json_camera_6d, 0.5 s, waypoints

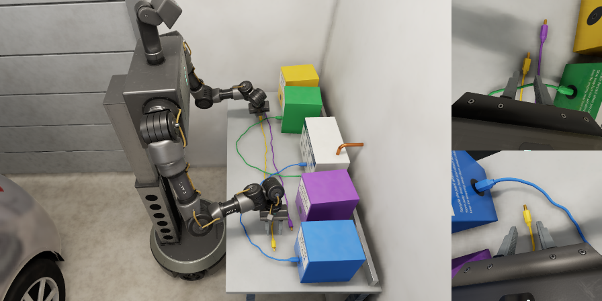R 201 339 1252, 8 91 41, -100 5 8, 40. L 200 -207 1732, 19 32 93, 98 -11 -16, 31. Base. Camera 1234, -4 -66 -75
{"right": {"position": [0.201, 0.339, 1.252], "rotation": [-0.056, 0.412, -0.910, -0.995, 0.050, 0.084], "gripper": 0.040}, "left": {"position": [0.200, -0.207, 1.732], "rotation": [-0.050, -0.943, 0.329, 0.981, -0.107, -0.159], "gripper": 0.031}, "base": [0.000, 0.000, 0.000]}

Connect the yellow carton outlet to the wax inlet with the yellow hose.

{"right": {"position": [0.203, 0.385, 1.273], "rotation": [-0.025, 0.366, -0.930, -0.999, 0.020, 0.035], "gripper": 0.040}, "left": {"position": [0.206, -0.193, 1.782], "rotation": [-0.053, -0.966, 0.253, 0.990, -0.085, -0.116], "gripper": 0.031}, "base": [0.000, 0.000, 0.000]}
